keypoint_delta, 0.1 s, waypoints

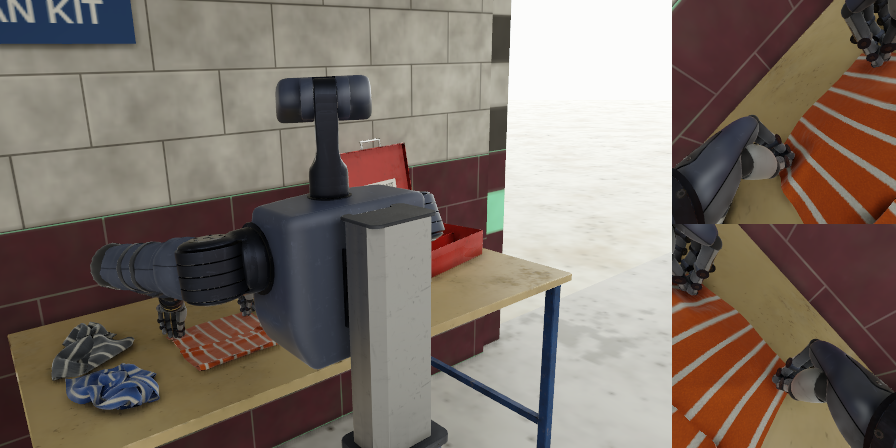R -303 675 1551, -3 100 3, -75 -4 66, 0, tips 14 48 124, 24 52 126, 4 53 126, -13 53 123, -29 55 110. L -480 681 1433, -4 100 8, 34 9 -94, 0, tips 14 -46 124, 21 -52 126, 4 -50 125, -12 -47 122, -28 -49 110. Base. Camera 697, -1 25 97, 100 4 0

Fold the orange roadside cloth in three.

R498499499534503471465498532t501468501i498524500m500526500r500525500l501526500 L499495501501500499501500499t505468485i497522490m501510496r500500500l500500500 B500500500
